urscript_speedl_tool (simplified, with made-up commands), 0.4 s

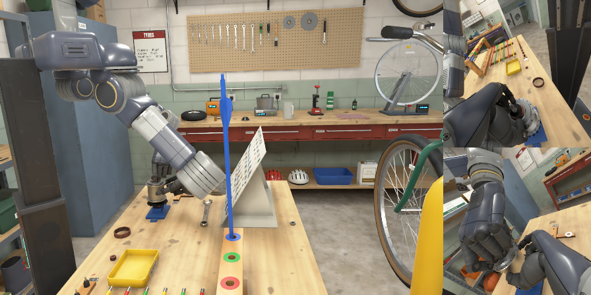R -242 435 1070, -95 29 -10, -10 0 99, 33, tips 14 14 124, 15 79 125, 6 45 63, -10 43 56, -22 42 51. L -256 402 1069, -21 98 -2, -11 0 99, 20, tips 17 -22 106, 17 -71 107, 6 -43 74, -10 -40 66, -22 -39 59. Base. Camera 1393, -1 26 97, 100 3 0

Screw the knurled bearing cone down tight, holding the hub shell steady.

right: speedl(in_tool([0.000, 0.000, 0.000, 0.00, 0.00, 0.00]), a=5)
right: rq_move(208)
right: set_thumb([0.000, 0.000, 0.000])
right: set_index([0.000, 0.000, 0.000])
right: set_middle([0.000, 0.000, 0.000])
right: set_ring([0.000, 0.000, 0.000])
right: set_little([0.000, 0.000, 0.000])
left: speedl(in_tool([0.001, -0.001, 0.000, 0.01, 0.00, -0.03]), a=5)
left: rq_move(223)
left: set_thumb([0.003, -0.005, 0.000])
left: set_index([0.003, 0.013, 0.001])
left: set_middle([0.000, 0.000, 0.000])
left: set_ring([0.000, 0.000, 0.000])
left: set_little([0.000, 0.000, 0.000])
set_base([0.000, 0.000, 0.000])
